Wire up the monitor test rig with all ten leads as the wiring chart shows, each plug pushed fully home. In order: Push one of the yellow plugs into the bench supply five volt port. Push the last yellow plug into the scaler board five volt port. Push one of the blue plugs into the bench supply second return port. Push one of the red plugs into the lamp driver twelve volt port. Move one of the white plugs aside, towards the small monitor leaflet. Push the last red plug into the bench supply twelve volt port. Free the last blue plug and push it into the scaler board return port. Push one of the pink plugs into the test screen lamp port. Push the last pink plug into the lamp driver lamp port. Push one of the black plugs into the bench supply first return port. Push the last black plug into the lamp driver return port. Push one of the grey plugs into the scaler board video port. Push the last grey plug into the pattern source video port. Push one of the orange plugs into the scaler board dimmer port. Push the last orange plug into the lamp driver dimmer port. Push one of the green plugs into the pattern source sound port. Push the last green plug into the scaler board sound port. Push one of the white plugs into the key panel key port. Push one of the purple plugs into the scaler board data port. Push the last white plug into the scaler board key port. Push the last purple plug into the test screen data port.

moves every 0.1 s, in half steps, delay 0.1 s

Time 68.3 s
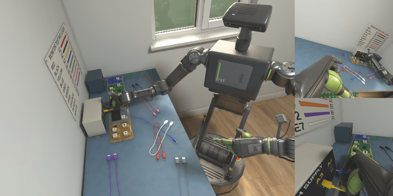C540 R415711480439578487479500598001t517534607i518556609m506545563r490543556l478542551e514691501 L569654365468550581593500537072t515512623i515394624m506457575r490460566l478461560e678647356

Rt502513493i503487492
Rt501508496i502491495
hold
hold
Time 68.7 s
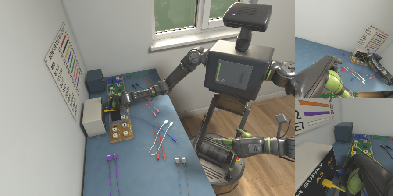C540 R415711480438578487479500598002t518534607i519556609m506545563r490543556l478542551e514691501 L569654365468550581593500537072t515512623i515394624m506457575r490460566l478461560e678647356

R501498498
R502498497
hold
hold
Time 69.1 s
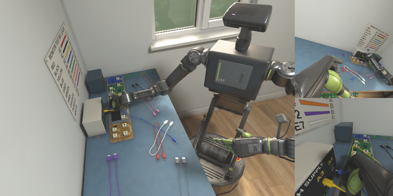C540 R415711479439578487479500598002t517534607i519556609m506545563r490543556l478542551e514691500 L569654365468550581593500537072t515512623i515394624m506457575r490460566l478461560e678647356

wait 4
R498492503501502491500
R493486503504504483500
R489480502506504477500
R488480504506504475500
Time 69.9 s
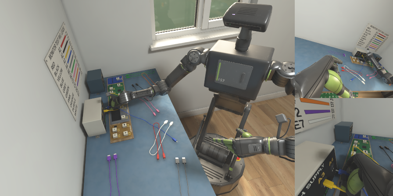C540 R414710479443581489480500598002t517534607i519556609m506545563r490543556l478542551e511689498 L569654365468550581593500537072t515512623i515394624m506457575r490460566l478461560e678647356

R488482504505504476500
R493484503503504482500
R499488502501502491500
hold
